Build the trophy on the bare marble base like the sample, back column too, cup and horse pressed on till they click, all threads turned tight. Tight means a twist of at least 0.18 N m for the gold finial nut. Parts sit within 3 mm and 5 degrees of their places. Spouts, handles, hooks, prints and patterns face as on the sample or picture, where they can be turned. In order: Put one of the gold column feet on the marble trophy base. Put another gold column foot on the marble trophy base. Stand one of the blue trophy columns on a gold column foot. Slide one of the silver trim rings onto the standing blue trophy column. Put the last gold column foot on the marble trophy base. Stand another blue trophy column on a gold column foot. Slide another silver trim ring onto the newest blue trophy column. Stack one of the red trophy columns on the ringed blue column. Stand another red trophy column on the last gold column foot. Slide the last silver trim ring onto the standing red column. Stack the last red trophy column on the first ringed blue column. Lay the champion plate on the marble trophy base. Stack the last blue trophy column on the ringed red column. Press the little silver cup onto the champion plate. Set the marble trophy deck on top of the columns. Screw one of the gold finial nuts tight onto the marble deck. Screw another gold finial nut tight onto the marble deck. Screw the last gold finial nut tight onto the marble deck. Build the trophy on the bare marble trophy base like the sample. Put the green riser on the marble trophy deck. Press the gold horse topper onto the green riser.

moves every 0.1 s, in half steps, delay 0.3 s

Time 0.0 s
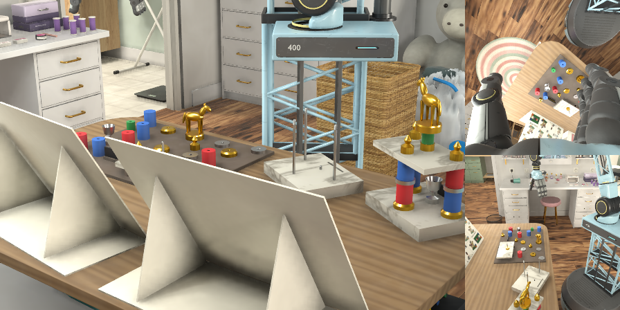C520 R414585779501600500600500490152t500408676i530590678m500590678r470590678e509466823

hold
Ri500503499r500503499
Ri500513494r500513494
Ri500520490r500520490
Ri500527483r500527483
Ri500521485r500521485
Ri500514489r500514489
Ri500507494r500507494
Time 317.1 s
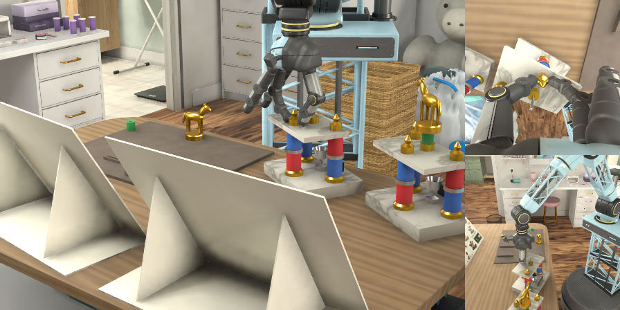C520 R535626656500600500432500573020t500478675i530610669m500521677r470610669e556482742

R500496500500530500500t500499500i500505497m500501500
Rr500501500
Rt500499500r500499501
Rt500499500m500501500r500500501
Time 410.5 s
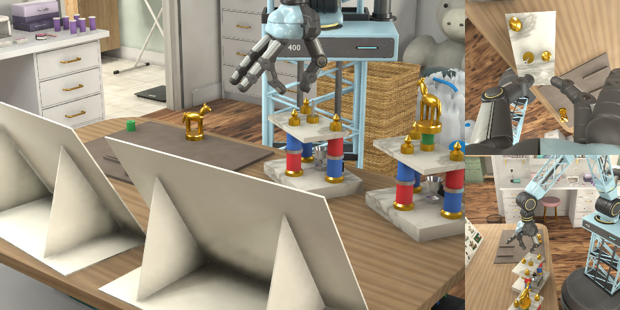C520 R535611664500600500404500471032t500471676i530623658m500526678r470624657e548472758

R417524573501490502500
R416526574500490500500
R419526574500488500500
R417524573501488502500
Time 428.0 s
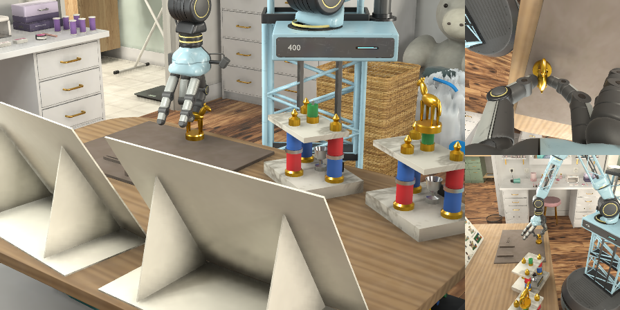C520 R474647734501600501462501408014t500480676i530620661m500517678r470620661e509475775

R500478500r500492505
R500472500i500502499r500492505
R502476499r500492505
R502482499r500492504
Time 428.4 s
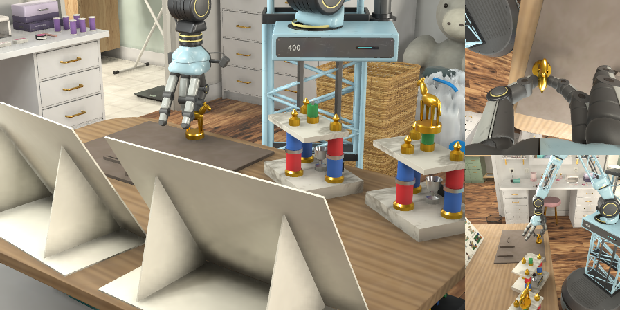C520 R474646734501600501462501408013t500481675i530606671m500517678r470610668e509474776

Rr500493503
R500496500
Rm500448465r500496502
hold
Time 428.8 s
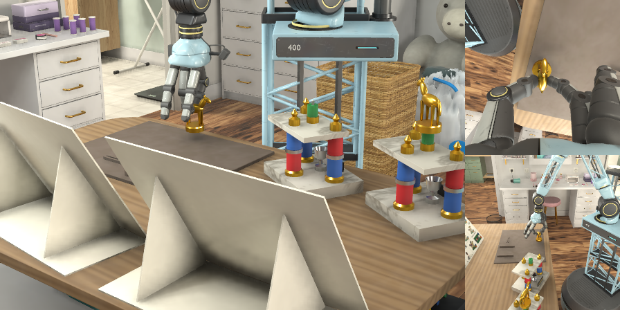C520 R475642734501600501462501408013t500481675i530608671m500517678r470602673e512472779

R500498500
R502488499500498500500
R505476496500496500500
R512464487498488501500
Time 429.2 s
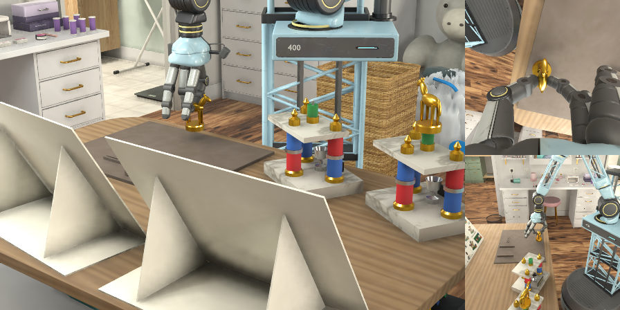C520 R475641734501600501462501408013t500481675i530608670m500517678r470595676e513472779

R521460476500478500500
R532462467500470500500
R538470459500464500500
R540476457500462500500
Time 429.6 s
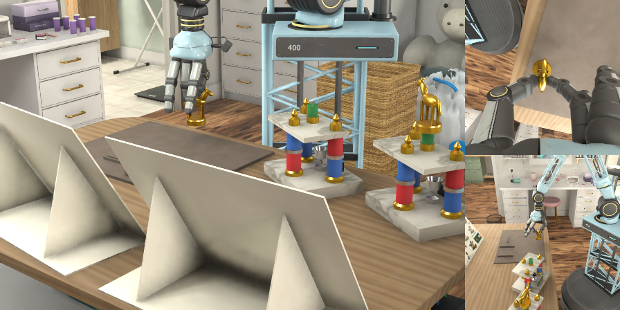C520 R476636732500600500467500406013t500481675i530608670m500517678r470594677e516470782

R540478457499462498500
R538476456499462498500
R538474456499462498500
R540476457500462500500
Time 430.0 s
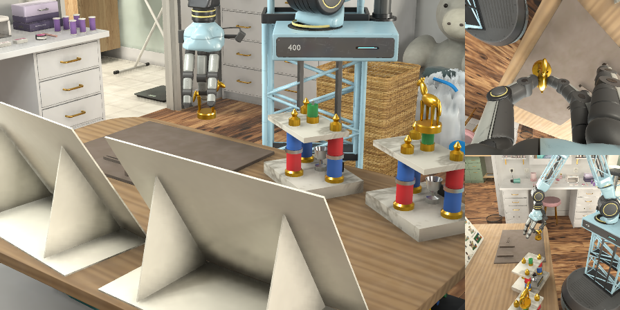C520 R484630724500600501492501400013t500481675i530608670m500517678r470594677e521467783

R540478457499462498500
R540476457499462498500
R538476456499462498500
R540476457499462498500
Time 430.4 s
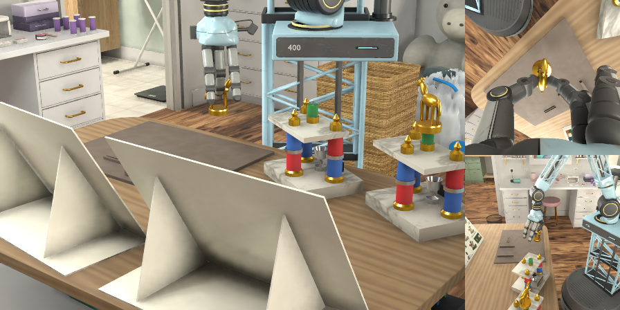C520 R492625715500600500520500402013t500481675i530608670m500517678r470594677e524466783

R540478457499462498500e499500498
R540476457500462500500e497502497
R540476457500462500500
R540476457499462498500
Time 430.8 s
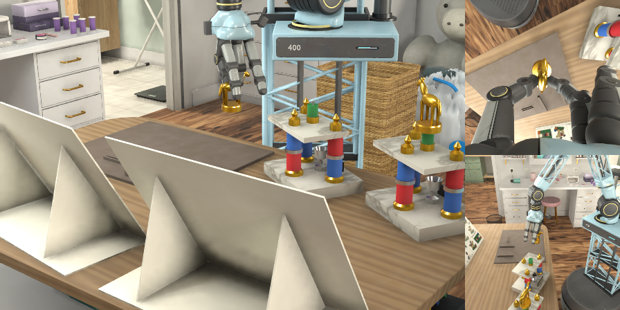C520 R501620706501600499546499411013t500481675i530608670m500517678r470594677e525466783

R540476457499462498500
R538476456499462498500
R538476456499462498500
R540478457499462498500
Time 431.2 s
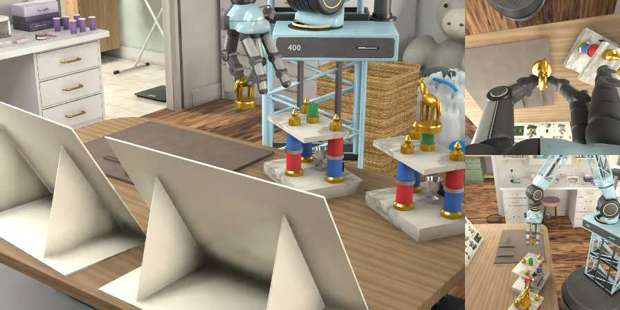C520 R509615698502600500569498427013t500481675i530608670m500517678r470594677e525466782

R540478457499460498500
R540476457500462500500
R540476457500462500500
R541476456499462498500
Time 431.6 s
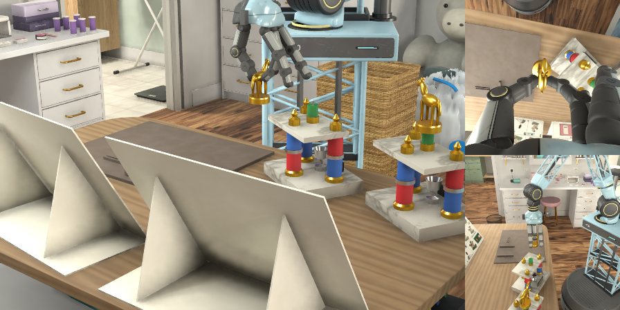C520 R517610689503600500586498449013t500481675i530608670m500517678r470594677e525467779

R540476457500462497500
R538476456500462497500
R538476456500462500500
R540476457500462500500
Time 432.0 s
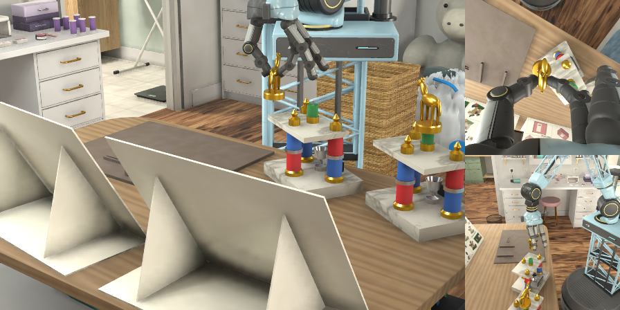C520 R526605680503600500597497475013t500481675i530608670m500517678r470594677e525469776

R540478457499462498500
R540478457499462498500
R540478457500462500500
R537482460500464500500
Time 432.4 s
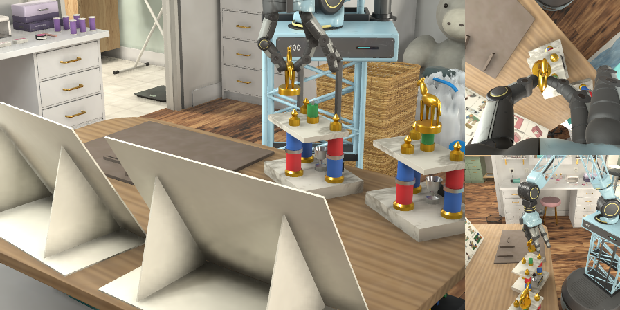C520 R533600672503600501600497499013t500481675i530608670m500517678r470594677e523471771

R531488465499470498500
R523498475499478498500
R517506483500484500500
R509518492
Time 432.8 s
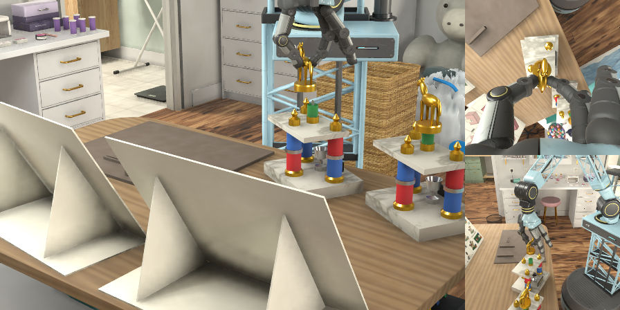C520 R541596663503600502596496526013t500481675i530608670m500517678r470594677e522475764

R503520497
R500514500499500498500t500533482m500448464
hold
hold
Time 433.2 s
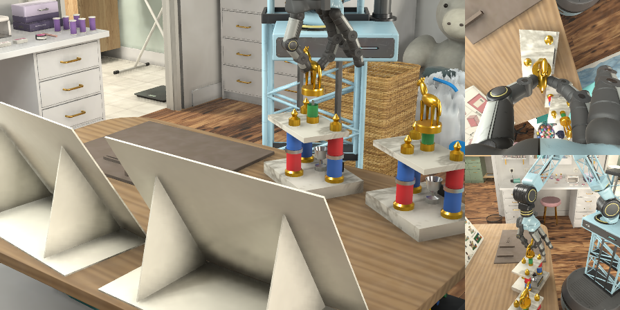C520 R545598659503600503592496538013t500481675i530608670m500517678r470594677e521478760

hold
hold
R501506502
R501514502497500500500
R501516502
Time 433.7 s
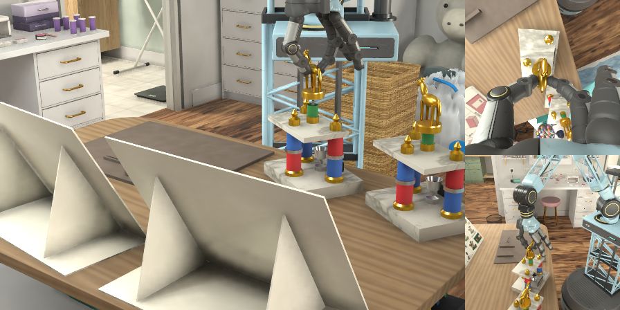C520 R545599659504600502592495538013t500481675i530608670m500517678r470594677e520478760

R500514500
R500508500
hold
hold
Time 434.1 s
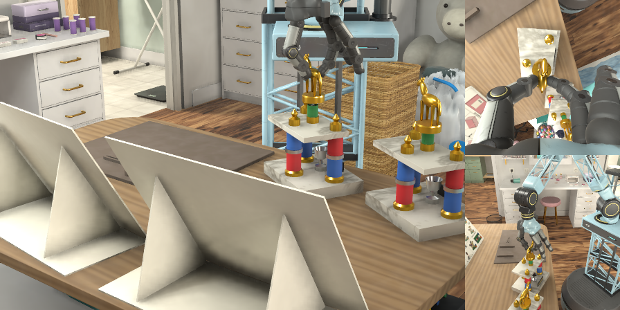C520 R545602659504600501592496538013t500481675i530608670m500517678r470594677e520478759

hold
hold
R500506500
R500514500
R500520500
